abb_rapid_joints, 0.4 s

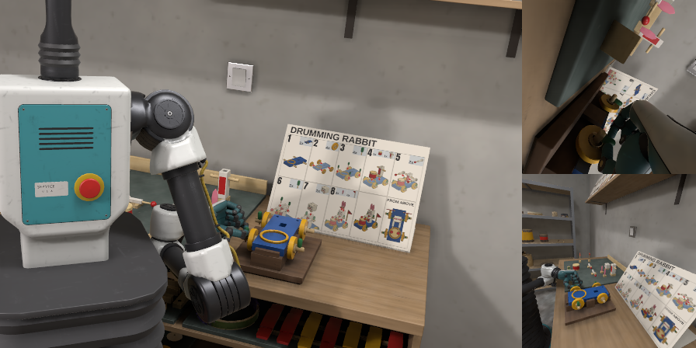R joints -28 15 117 -69 -85 7, 201 -465 84, -44 -89 -15, 90 -44 -3, 2, tips 18 34 106, 19 57 107, 6 45 64, -10 42 57, -22 41 52. Torso joints 343. Base. Camera -1039 92 690, 86 -40 -32, -39 -92 9
MoveAbsJ [-27.6,15.1,116.8,-69.2,-85.0,6.9], vmax, fine, tool0;
g_MoveTo 1.6;
Set_thumb [17.8,34.1,106.1];
Set_index [18.6,56.6,107.1];
Set_middle [6.4,44.7,64.5];
Set_ring [-10.1,42.1,57.2];
Set_little [-21.5,41.0,52.4];
Set_torso [343.0];
Set_base [0.0,0.0,0.0];

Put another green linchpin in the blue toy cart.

MoveAbsJ [-27.6,15.1,116.7,-69.2,-85.0,7.0], vmax, fine, tool0;
g_MoveTo 8.6;
Set_thumb [17.6,28.5,106.4];
Set_index [18.5,60.9,107.2];
Set_middle [6.4,44.7,64.4];
Set_ring [-10.2,42.3,56.9];
Set_little [-21.1,41.0,52.4];
